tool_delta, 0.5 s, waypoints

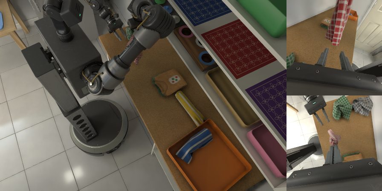R -15 981 915, -9 96 26, 90 -3 44, 2. L -115 1186 1033, 59 47 -66, -74 -1 -67, 37. Base. Camera 2175, 2 90 44, 100 -2 0

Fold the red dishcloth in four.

R500500500496499513498 L500509501514500493497 B500500500
